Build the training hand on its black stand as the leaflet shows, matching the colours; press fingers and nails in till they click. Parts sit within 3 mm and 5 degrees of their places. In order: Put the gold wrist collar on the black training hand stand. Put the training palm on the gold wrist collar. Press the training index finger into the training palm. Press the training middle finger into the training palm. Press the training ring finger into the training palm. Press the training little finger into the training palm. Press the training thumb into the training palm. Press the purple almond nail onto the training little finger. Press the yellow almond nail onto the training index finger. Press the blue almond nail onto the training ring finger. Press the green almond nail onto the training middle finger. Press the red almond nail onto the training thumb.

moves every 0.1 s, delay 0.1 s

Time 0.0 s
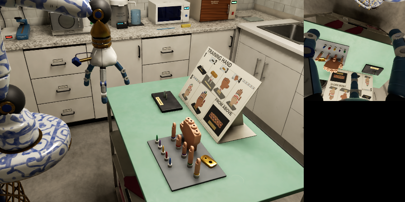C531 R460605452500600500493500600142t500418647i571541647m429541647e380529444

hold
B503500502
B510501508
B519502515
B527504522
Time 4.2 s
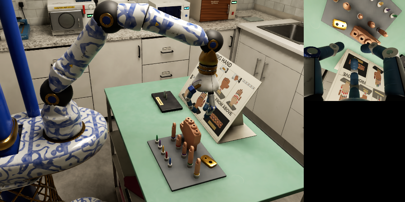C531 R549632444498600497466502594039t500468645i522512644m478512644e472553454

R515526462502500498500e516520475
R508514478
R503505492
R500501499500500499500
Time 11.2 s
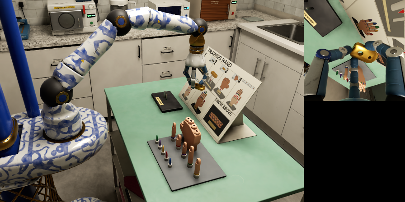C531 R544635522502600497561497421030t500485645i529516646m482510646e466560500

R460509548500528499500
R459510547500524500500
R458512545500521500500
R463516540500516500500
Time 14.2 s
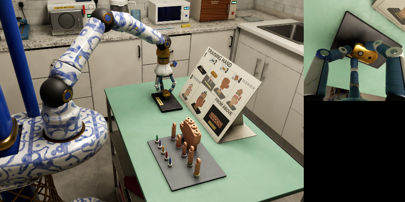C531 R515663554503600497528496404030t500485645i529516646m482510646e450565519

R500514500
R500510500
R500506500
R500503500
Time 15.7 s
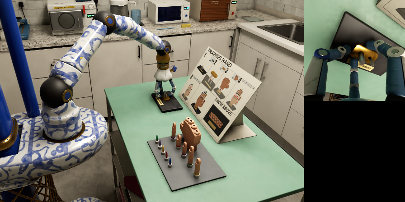C531 R515669554503600497528496404036t500482645i532518646m479511646e452567520

Rt500477501i507504500m486509500
Rt500479501i503502501m490506501
R500499500t500486501i499500501m498501501
R500491500i497499501m502499501
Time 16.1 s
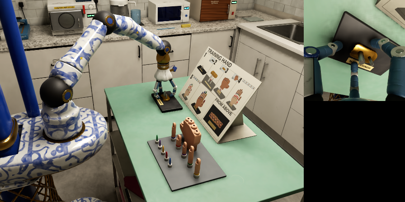C531 R516669554503600497528496404067t500460645i539522647m466520646e452567520

R500480499t500497501i496498500
R501472494t500507501i496497500m502499500
R503469488500501500500t500509501i496497500
R507469473500502500500t500508500i496497500
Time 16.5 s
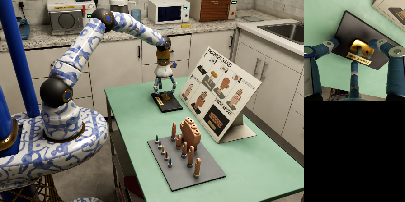C531 R516660552503600497528496404063t500458647i535520647m468518647e450562516

R511471458500504501500e498479480
R515476446500506501500
R517481440500508500500
R517485437501511500500
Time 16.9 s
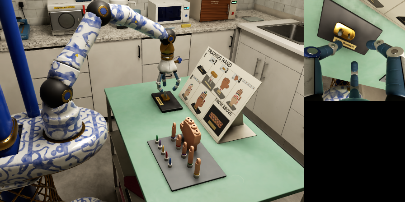C531 R520650537502600498522497403057t500464647i532518647m469518647e449555510

R517486436501513501500
R517487436500514501500
R517487437500515501500
R517487436500514501500
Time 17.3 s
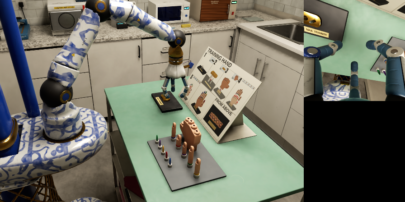C531 R527644510501600499505499400056t500464647i531518647m469518647e452549498

R518486436500513500500
R517487437500510500500
R517488438500508500500
R516491443500506500500
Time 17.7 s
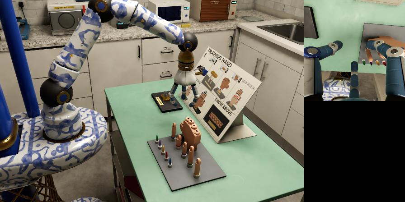C531 R534638480501600500485500401056t500464647i531518647m469518647e459547486

R513494451500504500500
R510498462500502500500
R507503473
R504509486
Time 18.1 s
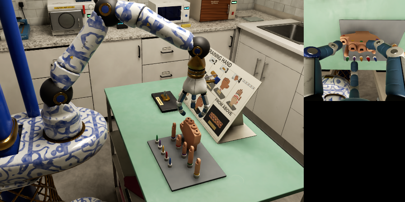C531 R539636462500600501480501402056t500464647i531518647m469518647e463548481

R502511495
R500508500
hold
hold
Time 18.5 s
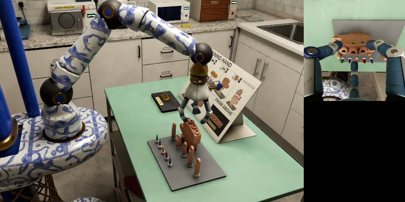C531 R540640458500600500480500402056t500464647i531518647m469518647e466550480

hold
R498505498
R497510496499500500500
R498517497
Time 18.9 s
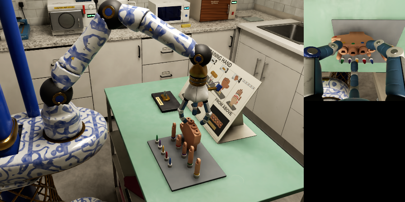C531 R540641458500600500480500402056t500464647i531518647m469518647e466550480

R500523499
R500526499e509510506
R500524499
R499518500
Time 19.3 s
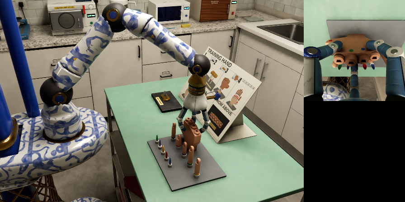C531 R539652457500600499480499402056t500464647i531518647m469518647e470554482

R499510500
R500504500
hold
hold
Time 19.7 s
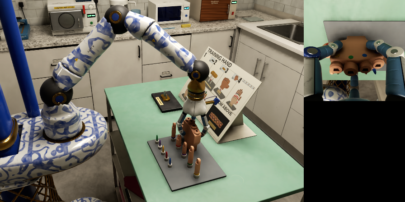C531 R539655457500600499480499402056t500464647i531518647m469518647e470555482

hold
Rt500506500i495497500m505497500
hold
Rt500506500i495497500m505497500
Rt500506500i495497500m505497500
Rt500506500i495497500m505497500
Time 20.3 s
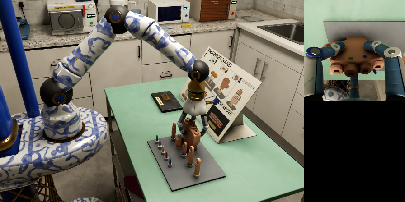C531 R539654457500600499480499402044t500470647i526515647m474515647e470555482

Rt500506500i495497500m501500500
Rt500507499i494497499
Rt500507499i494497499
Rt500507499i494498499
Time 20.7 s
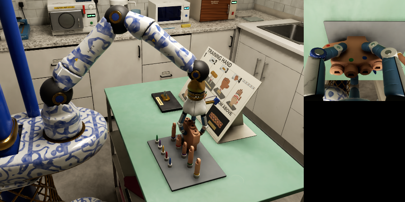C531 R539654457500600499480499402037t500476647i521511647m473516648e470555482

Rt500506500i495498500
Rt500506499i495498500
Rt500507499i495498500
Rt500507499i494497499m503498499
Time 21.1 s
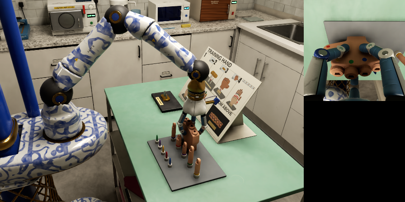C531 R539654457500600499480499402033t500480648i518509647m472517648e470555482

Rt500507499i494497499m503498499
Rt500507499i494497499m503498499
Rt500507499i494498500m503498499
Rt500507499i494498500m503498499
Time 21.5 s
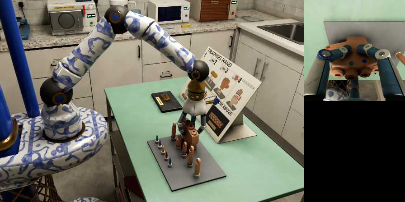C531 R539654457500600499480499402027t500485648i513506647m470518648e470555482

Rt500508499i494497499m503498499
Rt500508499i493497499m503498499
Rt500504498i496499498m505497498
Rt500506496i493497496m510494497
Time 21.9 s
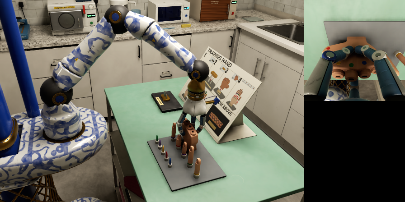C531 R539654457501600499480499402022t500491648i508504648m467519648e470555482

Rt500508494i490495493m515491495
Rt500509495i489495493m516490495
hold
R500495500
R500488500
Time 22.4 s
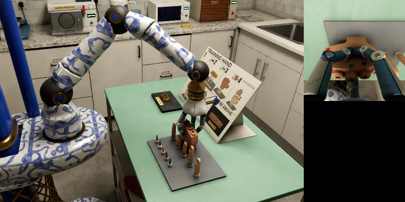C531 R539655457500600499480499402019t500492646i507502646m468519647e470554482

R498479505500497500500t500507497i491497495m514492496
R496473514500493500500t500505497i493498496m512493496
R493472527500485500500t500506497i492497496m513492496
R490475538500476501500t500507497i491496495m514491496
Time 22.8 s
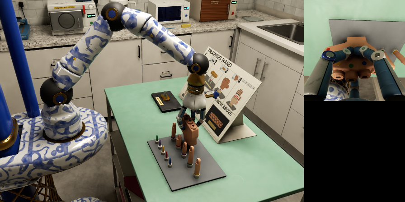C531 R539647460501600499485499401019t500492646i507502646m468519647e467551482

R488480543500469501500t500508496i489496494m515490495
R489486541500467501500
R491490536500465500500
R492493532500465500500i490496494
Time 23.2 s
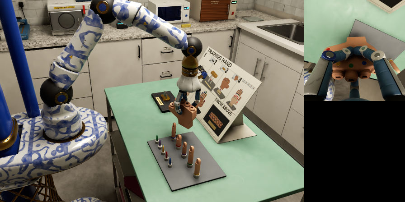C531 R534639476500600499525499403019t500491646i507502646m468519647e459546484

R492494528500465501500
R493495526500465501500
R494495524500465500500
R494495523500464500500
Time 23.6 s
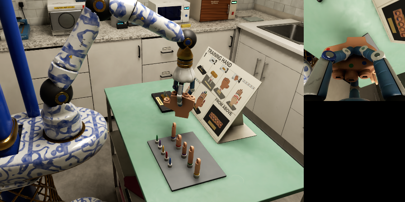C531 R531636490500600499574499433019t500491646i507502646m468519647e455544485

R493495523500464501500
R494495522500465501500
R494495522500465501500
R494495522501465500500
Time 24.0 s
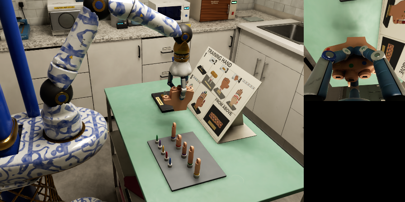C531 R529635500500600499598499480019t500491646i507502646m468519647e454543484

R494495523501465500500
R494495523500464500500
R493495525500464500500
R493495526500464500500
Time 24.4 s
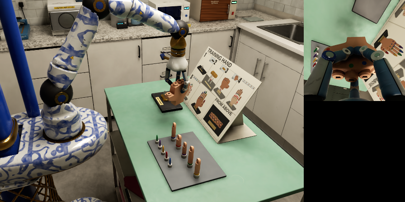C531 R526633510501600499595500532019t500491646i507502646m468519647e453543485

R492494528500464500500
R491494531500464501500
R490494536500464500500
R489494543500464500500
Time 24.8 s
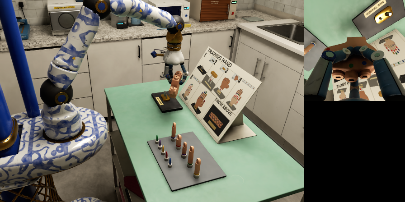C531 R523631522500600499566500575019t500491646i507502646m468519647e454544487

R488497547500468500500
R488503545500474500500
R490510537500482500500
R493517524500491500500
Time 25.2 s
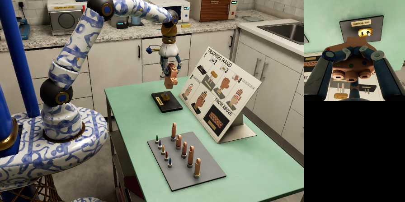C531 R518631541500600499528501596019t500492646i507502646m468519647e456548494

R496520512e502507512
R499520505
R500514501
R500506499
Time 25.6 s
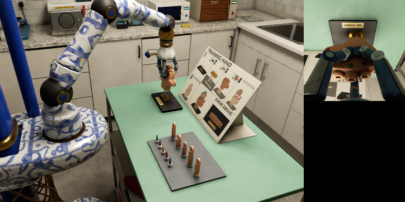C531 R517640546500600498523501597019t500491646i507502646m468519647e457551498

hold
hold
hold
R498500499502500497500
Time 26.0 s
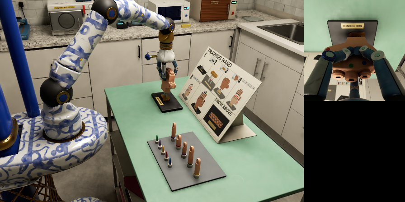C531 R517641546500600499523501597019t500491646i507502646m468519647e457551498

R496501499503501495500
R495501499503501494500
R496501499502501494500
R496502499502501494500
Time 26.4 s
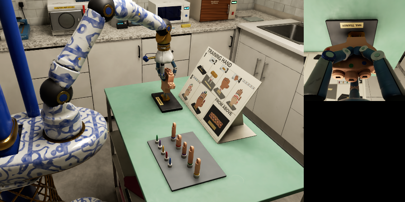C531 R516641546506600502524497597019t500491646i507502646m468519647e454548496

R496501499503501494500
hold
hold
hold
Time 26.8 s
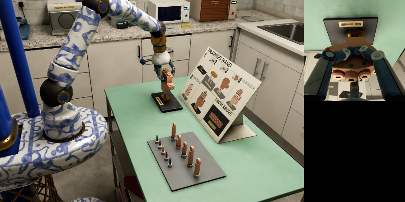C531 R515642546514599505525492596019t500491646i507502646m468519647e450545494

R500501500499500499500
R500502500
R500503500
R501503499
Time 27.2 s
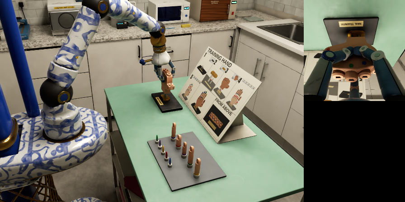C531 R515643546514599504525492597019t500491646i507502646m468519647e450545495

R500503499t500507497m515489495
R500504500
R500504500
R500504500
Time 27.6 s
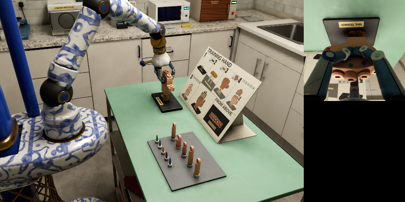C531 R515645546514599504525492597019t500491647i507501645m468518647e451546495

hold
hold
hold
R500504500
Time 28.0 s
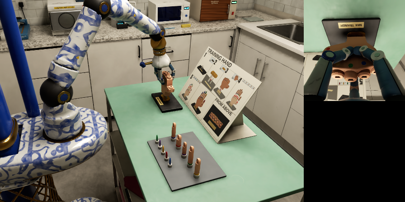C531 R515646546514599504525492597019t500491647i507501645m468518647e451546496

R500509500
R500511500
R500510500
R500507500
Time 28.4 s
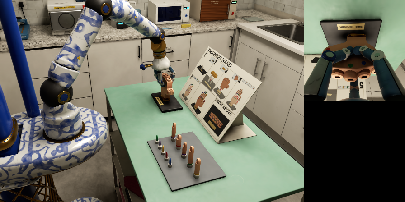C531 R515650546514599504525493597019t500491647i507501645m468518647e452547497

R500505500
hold
hold
Rt500505498i492497496m512493497
R501501500499500501500t500502499i497499499m504497499
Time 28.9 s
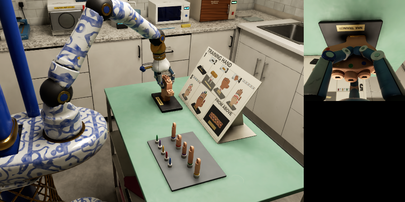C531 R515651546514599504525492597019t500491647i507501645m468518647e452548497

R502501500499500502500t500499500i501500500m499500500
R502500500t500499500i501501500m499500500
R502500500500500502500t500498500i502501500m499501500
R503500500500499502500t500497500i502502500m498501500
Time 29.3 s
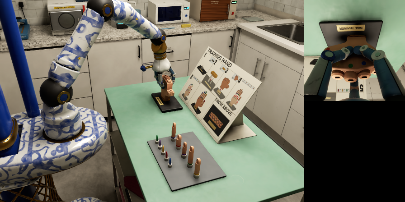C531 R515651546513599503525494597022t500489647i508502646m467519647e453549498

R503500500499499502500t500492500i506505500m495503500
R503499500499500502500t500480499i517513500m491505499
R502499500499500502500t500474498i524517499m488507499
R501499500500500502500t500477499i528519498m487508500
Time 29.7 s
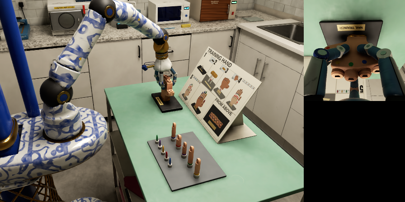C531 R516651546509600502525495597045t500475647i519509646m460523647e455550498

R501498501500500502500t500490500i517511499m492505500
R502498500499499502500t500498501i504503501m497502500
R502499500499499502500t500502501i496498502m501499500
R501499501499500502500i495497502m503498500
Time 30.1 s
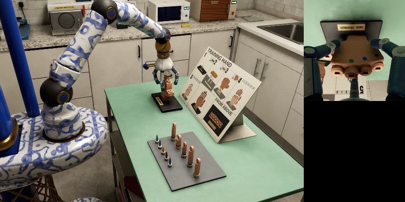C531 R517651546507600502524497597078t500460646i538522645m451528647e456551498

R501499501499500502500m504498500
R502499501500499502500m504498500
R502499500500499503500m504497500
R502498500m504497500
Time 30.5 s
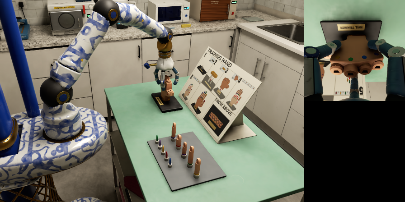C531 R517650546503600501523499597070t500461647i534520647m455526647e459553499

R502499500499500502500m504497500
R501499500499500502500m505498500
Rm505498500
Rm504498500
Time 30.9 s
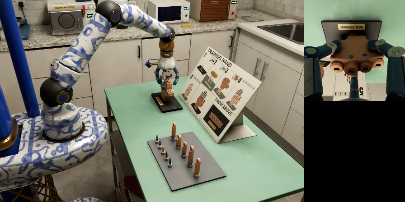C531 R518650546500600500523500597066t500461647i534520647m461523647e460554499

Rm504497500
Rm504497500
R501498500t500502500i498499500m502499500
R500490500m502499499
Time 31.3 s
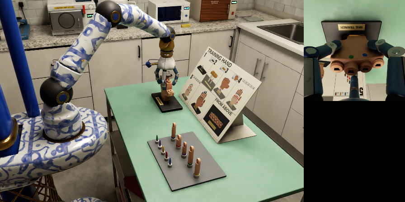C531 R518650546500600500523500597062t500462647i533520647m465520647e460554499

R500480500t500506498i493495498m507496498
R500469500t500501500i499499500m503499500
R500463499t500499500
R501464496
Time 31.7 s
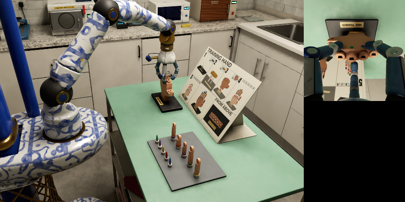C531 R518638546501600500523500597056t500464646i531517647m468519646e457551497

R502470490
R504477478i501501500
R506483465
R508490452
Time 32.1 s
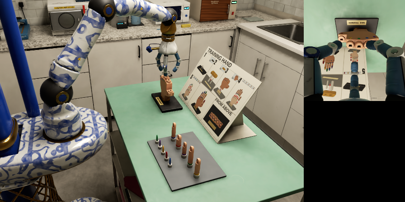C531 R519628538501600500523500597058t500463646i532518647m468519647e455546491

R509497443
R510501438
R510503437
R511505438499499500500
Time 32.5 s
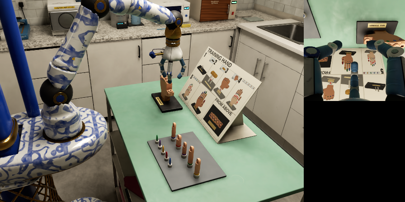C531 R523627516500600501523499597058t500463646i532519647m468519647e453542482

R511505438
R511505438
R510505438
R510505438499499500500
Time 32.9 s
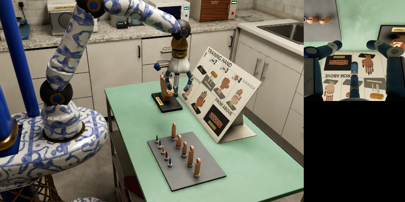C531 R527630490500600500522500597058t500463646i532519647m468519647e452539473

R510504438
R510505438
R511505438
R511505437e512507485
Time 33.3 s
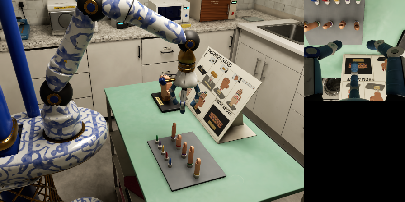C531 R531632460500600500521500598058t500463646i532519647m468519647e455540463

R511505438499499500500e514508485
R510506439
R510507439
R509511443
